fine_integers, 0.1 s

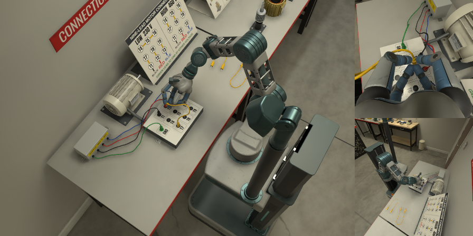R 450 2 132, 19 66 -73, 52 -70 -49, 9, tips 0 -18 156, 20 0 157, 0 10 152, -11 0 152. Base. Camera -76 613 1539, 29 -36 -89, -83 -55 -5
45008,215,13155,-23777,-5835,-4837,926,0,-1849,15595,1966,0,15653,0,977,15207,-1075,0,15238,0,0,0

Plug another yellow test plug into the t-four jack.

43435,2458,9898,-23261,-5177,-4783,0,0,-849,15195,266,0,14853,0,384,14865,-375,0,14938,3,1,-1
